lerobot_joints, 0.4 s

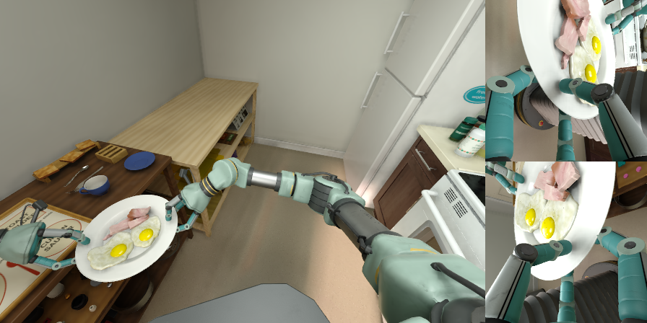R joints 61 22 -73 89 -95 56 -61, 492 110 139, -8 83 -55, 5 -55 -84, 26, tips 0 0 142, 26 17 147, -26 17 147. L joints 58 69 -73 80 -62 81 -118, 473 332 143, 7 -84 -54, 5 -54 84, 27, tips 0 -1 143, 26 -17 147, -26 -17 147. Torso joints 466. Base. Head -15 40. Camera 114 -19 651, 73 -21 -65, -27 -96 0
{"right_j1.pos": 60.8, "right_j2.pos": 21.6, "right_j3.pos": -73.4, "right_j4.pos": 89.1, "right_j5.pos": -95.1, "right_j6.pos": 56.4, "right_j7.pos": -61.2, "right_grip.pos": 18, "right_thumb_x.pos": 0.0, "right_thumb_y.pos": -0.4, "right_thumb_z.pos": 142.1, "right_index_x.pos": 26.2, "right_index_y.pos": 17.2, "right_index_z.pos": 147.0, "right_middle_x.pos": -26.1, "right_middle_y.pos": 17.5, "right_middle_z.pos": 147.0, "left_j1.pos": 57.6, "left_j2.pos": 68.8, "left_j3.pos": -72.8, "left_j4.pos": 80.1, "left_j5.pos": -62.4, "left_j6.pos": 81.3, "left_j7.pos": -118.0, "left_grip.pos": 19, "left_thumb_x.pos": 0.0, "left_thumb_y.pos": -1.3, "left_thumb_z.pos": 142.9, "left_index_x.pos": 26.1, "left_index_y.pos": -17.4, "left_index_z.pos": 146.7, "left_middle_x.pos": -26.5, "left_middle_y.pos": -17.5, "left_middle_z.pos": 147.2, "t1.pos": 465.9, "forward.pos": 0.0, "left.pos": 0.0, "turn_left.pos": 0.0, "pan.pos": -15.4, "tilt.pos": 40.0}

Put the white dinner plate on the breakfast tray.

{"right_j1.pos": 60.7, "right_j2.pos": 22.1, "right_j3.pos": -73.3, "right_j4.pos": 89.9, "right_j5.pos": -95.2, "right_j6.pos": 56.3, "right_j7.pos": -60.8, "right_grip.pos": 17, "right_thumb_x.pos": 0.0, "right_thumb_y.pos": -0.8, "right_thumb_z.pos": 142.3, "right_index_x.pos": 25.4, "right_index_y.pos": 14.4, "right_index_z.pos": 146.6, "right_middle_x.pos": -26.4, "right_middle_y.pos": 15.0, "right_middle_z.pos": 146.5, "left_j1.pos": 57.6, "left_j2.pos": 69.2, "left_j3.pos": -72.7, "left_j4.pos": 81.1, "left_j5.pos": -62.4, "left_j6.pos": 80.7, "left_j7.pos": -117.3, "left_grip.pos": 18, "left_thumb_x.pos": 0.0, "left_thumb_y.pos": -1.4, "left_thumb_z.pos": 142.8, "left_index_x.pos": 25.7, "left_index_y.pos": -15.0, "left_index_z.pos": 146.2, "left_middle_x.pos": -26.0, "left_middle_y.pos": -14.9, "left_middle_z.pos": 146.4, "t1.pos": 466.1, "forward.pos": 56.5, "left.pos": 43.3, "turn_left.pos": 10.2, "pan.pos": -15.5, "tilt.pos": 39.9}
